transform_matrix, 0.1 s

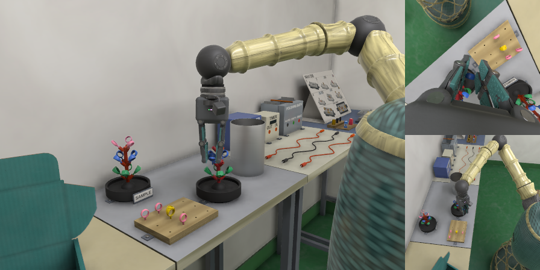R 570 -134 988, -4 9 -100, 83 56 2, 22. Camera 41 515 1261, 63 -73 -26, -76 -65 -2
matrix: -0.563 0.825 -0.038 0.570 0.821 0.564 0.091 -0.134 0.097 0.020 -0.995 0.988; gripper: 0.022

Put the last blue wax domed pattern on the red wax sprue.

matrix: -0.819 0.574 0.001 0.560 0.574 0.819 0.020 -0.162 0.011 0.017 -1.000 0.989; gripper: 0.020
